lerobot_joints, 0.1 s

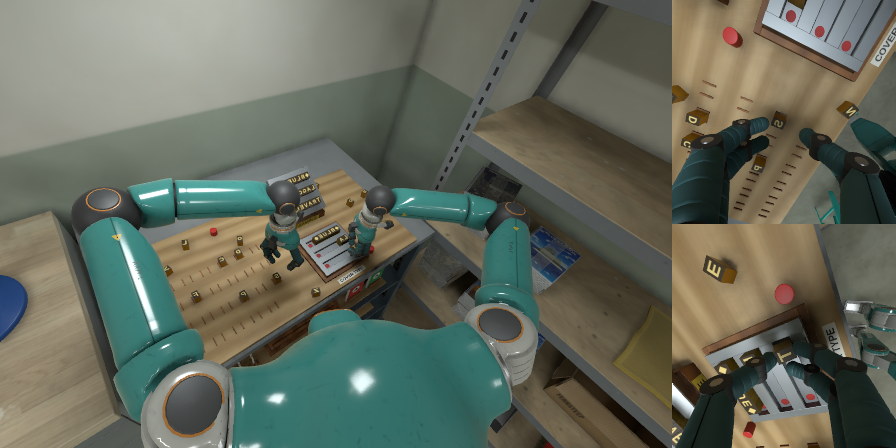R joints 84 62 -70 114 -101 79 70, 460 -152 907, 16 7 -99, -99 -4 -16, 12, tips 0 -16 145, 12 17 147, -12 9 144. L joints 107 51 -85 112 -82 79 -53, 409 69 952, 0 0 -100, -71 -71 0, 32, tips 0 25 146, 12 -24 146, -12 -24 147. Torso joints 464. Base. Camera -64 138 1657, 61 -26 -75, -24 -96 14
{"right_j1.pos": 84.4, "right_j2.pos": 61.6, "right_j3.pos": -69.9, "right_j4.pos": 114.5, "right_j5.pos": -100.8, "right_j6.pos": 79.4, "right_j7.pos": 69.5, "right_grip.pos": 9, "right_thumb_x.pos": 0.0, "right_thumb_y.pos": -15.7, "right_thumb_z.pos": 145.3, "right_index_x.pos": 11.5, "right_index_y.pos": 16.9, "right_index_z.pos": 146.9, "right_middle_x.pos": -11.5, "right_middle_y.pos": 9.3, "right_middle_z.pos": 144.5, "left_j1.pos": 106.8, "left_j2.pos": 50.5, "left_j3.pos": -85.2, "left_j4.pos": 111.7, "left_j5.pos": -82.0, "left_j6.pos": 78.5, "left_j7.pos": -52.7, "left_grip.pos": 26, "left_thumb_x.pos": 0.0, "left_thumb_y.pos": 25.4, "left_thumb_z.pos": 145.7, "left_index_x.pos": 11.5, "left_index_y.pos": -24.2, "left_index_z.pos": 146.4, "left_middle_x.pos": -11.5, "left_middle_y.pos": -23.8, "left_middle_z.pos": 146.7, "t1.pos": 463.6, "forward.pos": 0.0, "left.pos": 0.0, "turn_left.pos": 0.0}

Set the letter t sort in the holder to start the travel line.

{"right_j1.pos": 85.2, "right_j2.pos": 59.6, "right_j3.pos": -70.5, "right_j4.pos": 110.3, "right_j5.pos": -97.7, "right_j6.pos": 81.7, "right_j7.pos": 67.0, "right_grip.pos": 0, "right_thumb_x.pos": 0.0, "right_thumb_y.pos": -9.4, "right_thumb_z.pos": 142.8, "right_index_x.pos": 11.5, "right_index_y.pos": 6.2, "right_index_z.pos": 143.0, "right_middle_x.pos": -11.5, "right_middle_y.pos": 9.0, "right_middle_z.pos": 144.3, "left_j1.pos": 106.8, "left_j2.pos": 50.5, "left_j3.pos": -85.2, "left_j4.pos": 111.6, "left_j5.pos": -82.0, "left_j6.pos": 78.5, "left_j7.pos": -52.7, "left_grip.pos": 25, "left_thumb_x.pos": 0.0, "left_thumb_y.pos": 25.6, "left_thumb_z.pos": 145.7, "left_index_x.pos": 11.5, "left_index_y.pos": -24.0, "left_index_z.pos": 146.4, "left_middle_x.pos": -11.5, "left_middle_y.pos": -23.0, "left_middle_z.pos": 146.1, "t1.pos": 463.6, "forward.pos": 0.0, "left.pos": 0.0, "turn_left.pos": 0.0}
